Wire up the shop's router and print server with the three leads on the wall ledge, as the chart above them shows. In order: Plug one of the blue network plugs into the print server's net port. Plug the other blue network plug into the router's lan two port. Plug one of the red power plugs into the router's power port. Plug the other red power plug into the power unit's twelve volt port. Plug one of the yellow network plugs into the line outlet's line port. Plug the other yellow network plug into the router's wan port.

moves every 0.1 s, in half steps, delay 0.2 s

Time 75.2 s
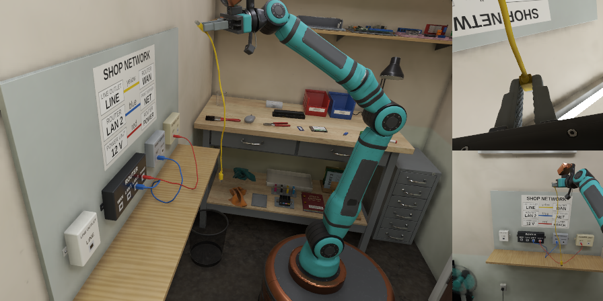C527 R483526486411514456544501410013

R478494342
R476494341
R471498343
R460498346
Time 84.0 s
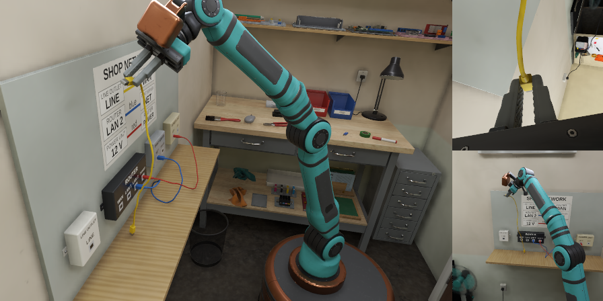C527 R453546411445559441583547470013

hold
hold
hold
hold
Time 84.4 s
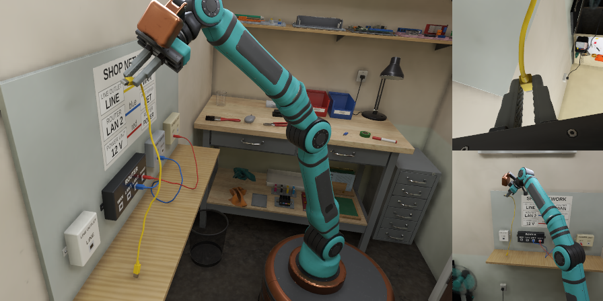C527 R453546411445559441583547470013

hold
hold
hold
hold
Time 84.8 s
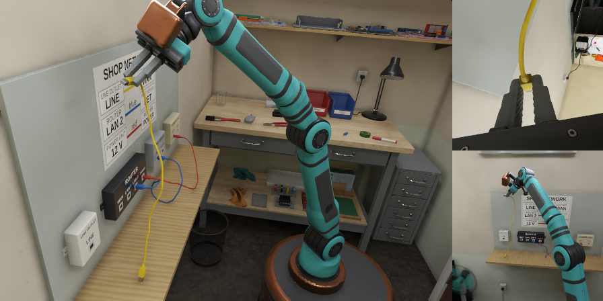C527 R453546411445559441583547470013

hold
hold
hold
hold
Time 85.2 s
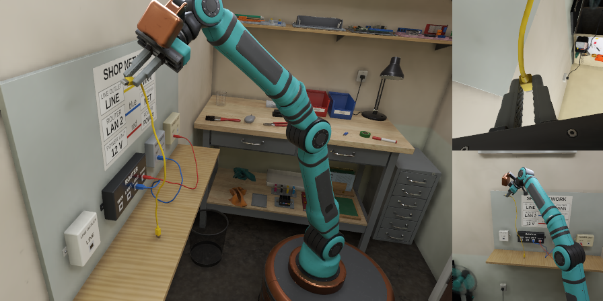C527 R453546411445559441583547470013

hold
hold
hold
hold
